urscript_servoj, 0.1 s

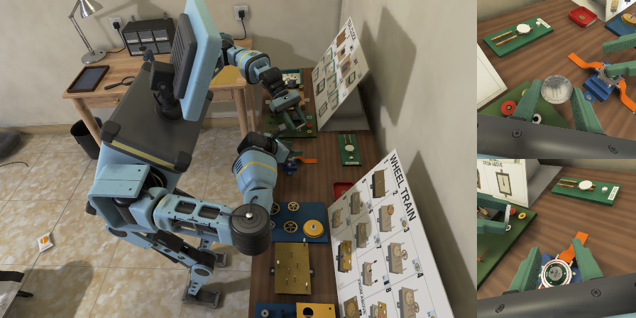R joints 123 16 -94 119 -144 64 77, 492 103 927, 61 55 -57, 66 -75 -2, 44. L joints 114 79 -84 128 -92 35 -2, 502 230 930, 53 -62 -58, -77 -64 -1, 42. Torso joints 331. Base. Camera 525 -734 1747, -20 68 -71, 98 15 -13
servoj([2.1406, 0.2863, -1.6361, 2.0821, -2.5175, 1.1243, 1.3377]) # right
rq_move(152) # right
servoj([1.9979, 1.3750, -1.4664, 2.2376, -1.5985, 0.6149, -0.0274]) # left
rq_move(158) # left
set_torso([0.331])
set_base([0.000, 0.000, 0.0000])

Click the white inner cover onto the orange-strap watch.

servoj([2.1485, 0.2492, -1.6413, 1.9270, -2.4728, 1.0432, 1.2843]) # right
servoj([1.9927, 1.3741, -1.4704, 2.2358, -1.6014, 0.6098, -0.0296]) # left
rq_move(181) # left
set_torso([0.333])
set_base([0.000, 0.000, 0.0001])
